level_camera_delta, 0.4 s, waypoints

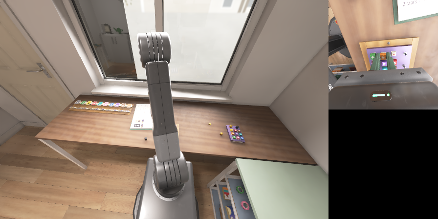R 15 696 472, 0 100 -1, 10 1 100, 17. Base. Camera 739, 0 70 72, 100 0 0

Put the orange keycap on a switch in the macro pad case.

R500508500500500500483 B500500500
